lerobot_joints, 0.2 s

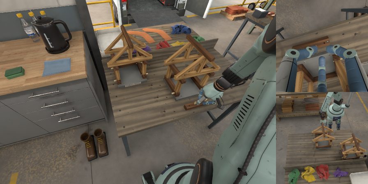R joints 46 25 118 29 34 -115, 318 -279 912, 14 12 -98, 69 70 18, 25, tips 0 -20 146, 18 10 146, -18 10 146. Torso joints 283. Base. Head -17 53. Camera 43 188 1526, 58 -18 -80, -30 -96 0
{"j1.pos": 45.7, "j2.pos": 24.9, "j3.pos": 118.2, "j4.pos": 28.7, "j5.pos": 34.2, "j6.pos": -114.7, "grip.pos": 17, "thumb_x.pos": 0.0, "thumb_y.pos": -20.1, "thumb_z.pos": 146.1, "index_x.pos": 17.6, "index_y.pos": 10.1, "index_z.pos": 146.3, "middle_x.pos": -17.6, "middle_y.pos": 10.3, "middle_z.pos": 146.4, "t1.pos": 282.9, "forward.pos": 0.0, "left.pos": 0.0, "turn_left.pos": 0.0, "pan.pos": -17.2, "tilt.pos": 52.7}

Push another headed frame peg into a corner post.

{"j1.pos": 45.4, "j2.pos": 30.0, "j3.pos": 111.8, "j4.pos": 27.7, "j5.pos": 35.0, "j6.pos": -113.3, "grip.pos": 17, "thumb_x.pos": 0.0, "thumb_y.pos": -20.0, "thumb_z.pos": 146.1, "index_x.pos": 17.7, "index_y.pos": 10.0, "index_z.pos": 146.0, "middle_x.pos": -17.7, "middle_y.pos": 10.2, "middle_z.pos": 146.1, "t1.pos": 282.8, "forward.pos": 0.1, "left.pos": -0.2, "turn_left.pos": 0.0, "pan.pos": -17.1, "tilt.pos": 52.7}
